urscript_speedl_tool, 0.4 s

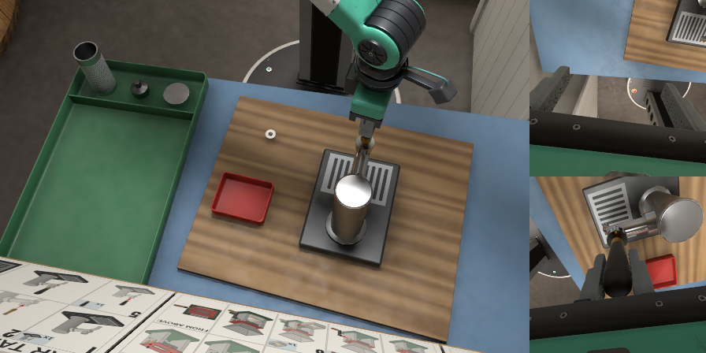R 124 714 447, 0 100 0, -37 0 -93, 26. L 389 566 423, 0 100 0, -95 0 30, 110. Camera 1785, -6 89 44, 100 6 0

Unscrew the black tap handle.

speedl(in_tool([-0.001, 0.001, 0.000, 0.00, 0.00, -1.92]), a=5) # right
rq_move(255) # right
speedl(in_tool([0.000, 0.000, 0.000, 0.00, 0.00, 0.00]), a=5) # left
rq_move(0) # left
